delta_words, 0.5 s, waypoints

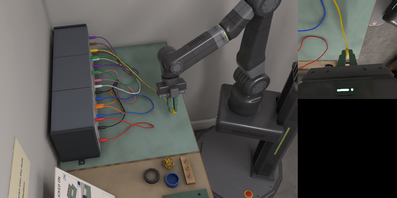R 87 1046 827, 9 94 -33, 97 0 26, 10. Base. Camera 1130, -1 77 64, 100 1 0

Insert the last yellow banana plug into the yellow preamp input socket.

R left 86 up 41 away 41 tipaway 1 cw 32 close 10 B500500500
